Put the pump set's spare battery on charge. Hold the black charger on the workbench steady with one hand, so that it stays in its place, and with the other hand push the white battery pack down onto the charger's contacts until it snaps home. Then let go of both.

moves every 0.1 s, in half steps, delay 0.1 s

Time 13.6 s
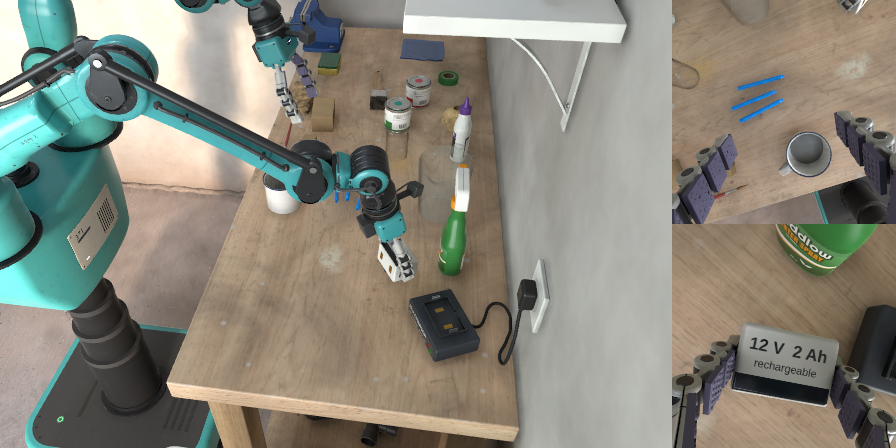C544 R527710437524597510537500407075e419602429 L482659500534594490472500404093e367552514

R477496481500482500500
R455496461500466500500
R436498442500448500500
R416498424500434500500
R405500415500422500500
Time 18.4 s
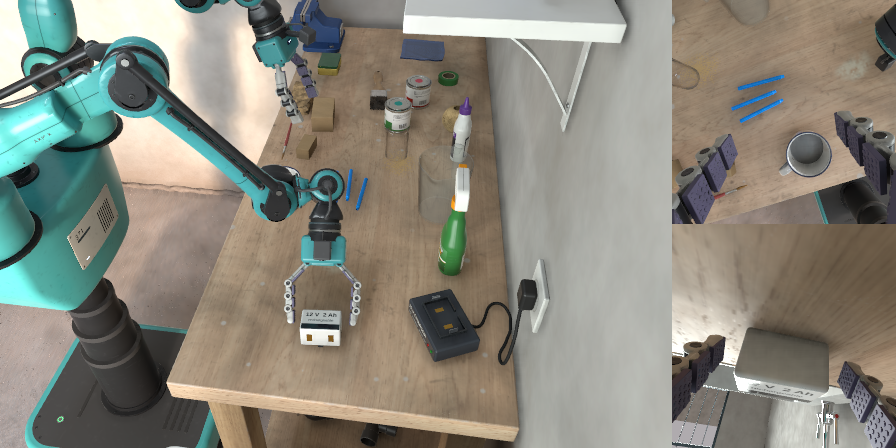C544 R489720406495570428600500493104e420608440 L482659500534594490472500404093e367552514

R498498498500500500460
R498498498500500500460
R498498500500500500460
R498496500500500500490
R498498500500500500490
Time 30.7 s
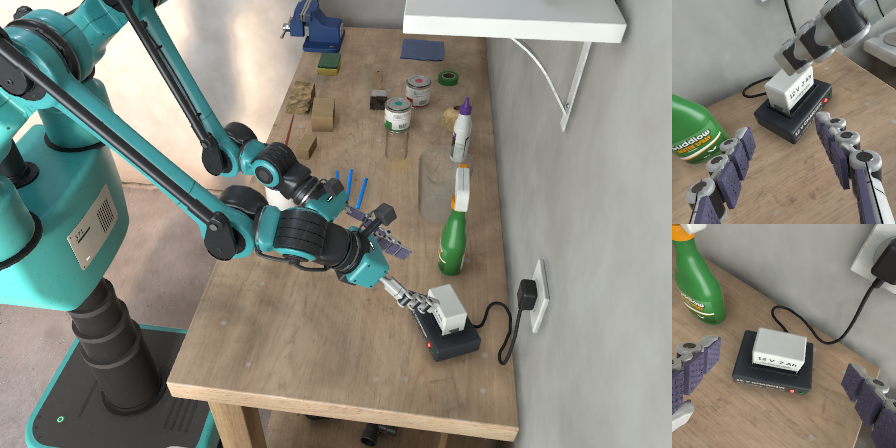C544 R532683400574564521528500404110e405584409 L517693425576550458452500413060e415586481

hold
hold
hold
hold
hold
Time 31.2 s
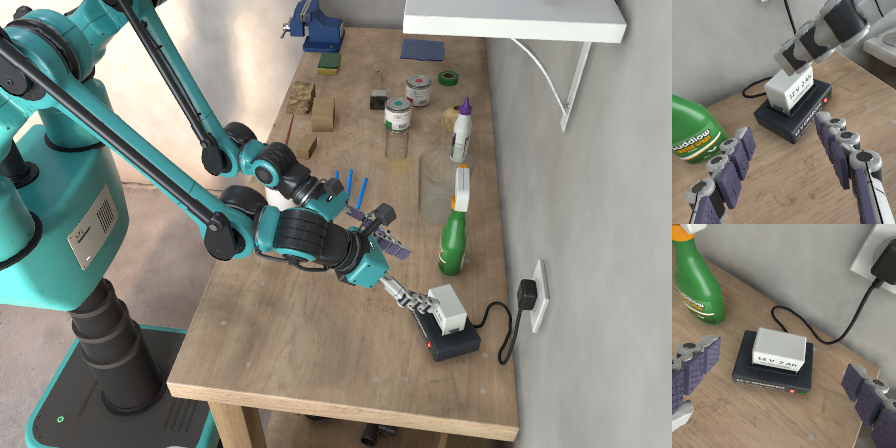C544 R532683400574564521528500404110e405584409 L517693424576550458452500413060e415586481

hold
hold
hold
hold
hold
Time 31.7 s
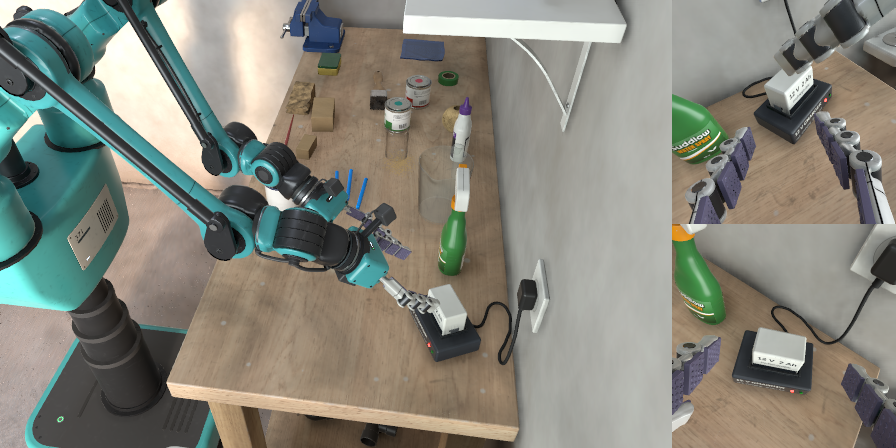C544 R532683400574564521528500404110e405584409 L517693424576550458452500413060e415586481

done
